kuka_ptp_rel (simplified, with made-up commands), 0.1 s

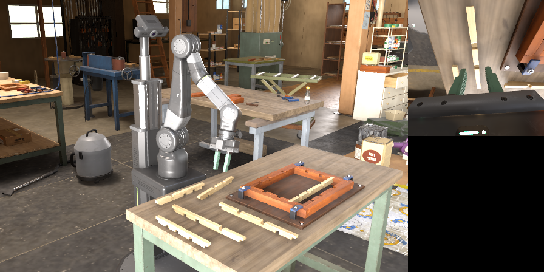R joints -19 17 114 -22 52 108, 413 -10 89, 8 -28 -96, 96 27 0, 36. Torso joints 401. Base. Camera 1544 -1032 670, -74 61 -28, 63 77 1

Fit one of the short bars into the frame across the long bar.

PTP_REL {A1 0.53, A2 0.73, A3 0.51, A4 -0.42, A5 -1.29, A6 0.12}
